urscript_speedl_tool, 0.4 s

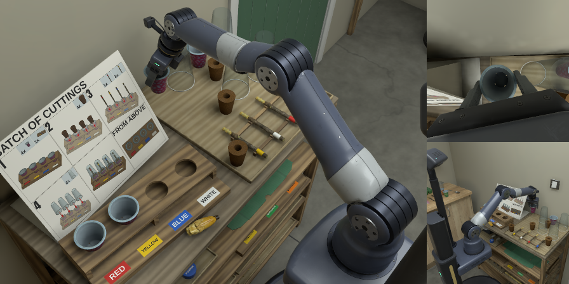R -156 1000 1021, -37 92 16, 41 0 91, 70. Base. Camera 1139, 1 79 61, 100 -1 0

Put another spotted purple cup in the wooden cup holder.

speedl(in_tool([-0.162, -0.121, -0.149, 0.13, 0.01, -0.27]), a=5)
rq_move(97)
set_base([0.000, 0.000, 0.000])
